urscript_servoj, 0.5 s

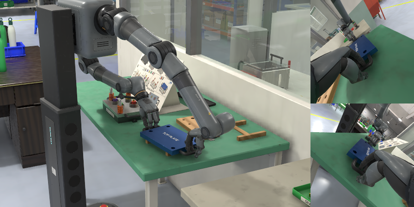R joints 12 76 -95 36 -1 90 8, 200 -589 31, -1 21 -98, 0 98 21, 21, tips 17 28 124, 25 66 125, 6 65 125, -13 40 67. L joints 15 5 -86 92 16 -39 -2, 202 -267 31, -1 -21 -98, 1 98 -21, 20, tips 17 -29 123, 25 -65 125, 6 -66 124, -13 -40 67. Torso joints 799. Base. Camera -883 -1887 828, 54 78 -33, 82 -57 -1
servoj([0.2145, 1.3306, -1.6628, 0.6254, -0.0180, 1.5737, 0.1435]) # right
rq_move(200) # right
set_thumb([0.017, 0.028, 0.124]) # right
set_index([0.025, 0.066, 0.125]) # right
set_middle([0.006, 0.065, 0.125]) # right
set_ring([-0.013, 0.040, 0.067]) # right
servoj([0.2644, 0.0861, -1.4960, 1.6087, 0.2849, -0.6741, -0.0297]) # left
rq_move(201) # left
set_thumb([0.017, -0.029, 0.123]) # left
set_index([0.025, -0.065, 0.125]) # left
set_middle([0.006, -0.066, 0.124]) # left
set_ring([-0.013, -0.040, 0.067]) # left
set_torso([0.799])
set_base([0.000, 0.000, 0.0000])

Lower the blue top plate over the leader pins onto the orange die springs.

servoj([0.2148, 1.3320, -1.6625, 0.6288, -0.0193, 1.5699, 0.1439]) # right
rq_move(221) # right
set_thumb([0.017, 0.033, 0.124]) # right
set_index([0.025, 0.062, 0.125]) # right
set_middle([0.006, 0.060, 0.125]) # right
servoj([0.2618, 0.0863, -1.4971, 1.6064, 0.2826, -0.6716, -0.0295]) # left
rq_move(216) # left
set_thumb([0.017, -0.032, 0.123]) # left
set_index([0.025, -0.060, 0.125]) # left
set_middle([0.006, -0.062, 0.124]) # left
set_base([0.000, 0.000, -0.0003])
